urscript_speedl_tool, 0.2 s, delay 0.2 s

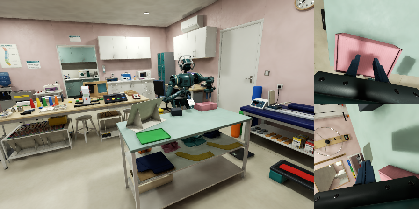R 401 450 1918, 18 42 -89, -8 91 41, 0. L 643 449 1915, 0 100 0, -94 0 -34, 35. Base. Camera 609, -1 26 97, 100 5 0

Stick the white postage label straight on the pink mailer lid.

speedl(in_tool([-0.218, 0.011, -0.014, 0.00, -0.12, -0.06]), a=5) # right
rq_move(254) # right
speedl(in_tool([0.000, 0.000, 0.000, 0.00, 0.00, 0.00]), a=5) # left
rq_move(175) # left
set_base([0.000, 0.000, 0.00])
